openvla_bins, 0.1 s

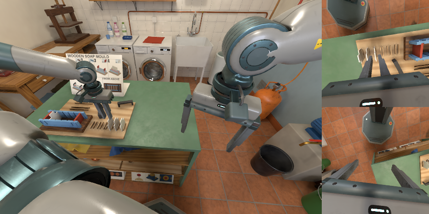R 137 92 362, 0 71 70, -88 -33 34, 128. L -289 50 636, 0 71 70, -100 -5 5, 22. Camera 1438, 0 -71 -70

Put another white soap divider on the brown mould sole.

128 128 128 128 128 128 255 128 133 132 128 128 128 44
